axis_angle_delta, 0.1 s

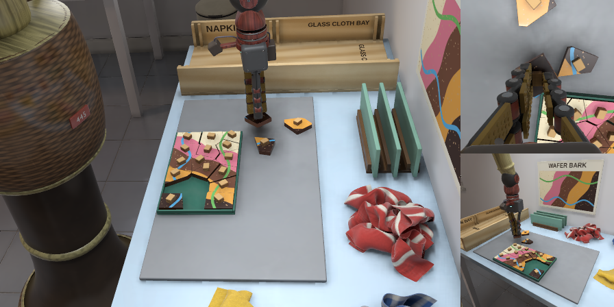R 523 230 77, 1 0 -100, 52 -86 0, 13. Camera 970 -654 768, -40 66 -64, 89 45 -9

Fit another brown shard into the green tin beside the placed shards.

position: -0.4 -4.9 0.6; rotation: -0.01 0.01 -1.00 7.0; gripper: 1.1
